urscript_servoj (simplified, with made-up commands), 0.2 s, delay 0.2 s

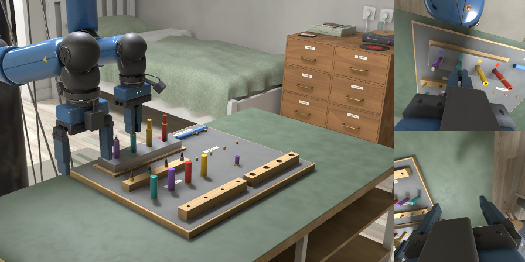R joints -5 30 78 -1 -108 4, 611 -187 1015, 0 0 -100, 0 -100 0, 94. L joints -13 -7 113 1 -105 -164, 389 131 940, 0 0 -100, -4 100 0, 11. Torso joints 811. Base. Camera 1453 -784 1474, -63 69 -36, 73 68 3
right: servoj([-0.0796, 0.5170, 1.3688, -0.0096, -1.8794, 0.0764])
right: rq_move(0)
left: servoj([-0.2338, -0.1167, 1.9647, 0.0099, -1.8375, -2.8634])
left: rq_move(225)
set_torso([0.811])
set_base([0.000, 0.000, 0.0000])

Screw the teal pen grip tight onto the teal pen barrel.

left: servoj([-0.2376, -0.1151, 1.9623, 0.0057, -1.8402, -2.0761])
left: rq_move(184)
set_base([0.000, 0.000, -0.0001])
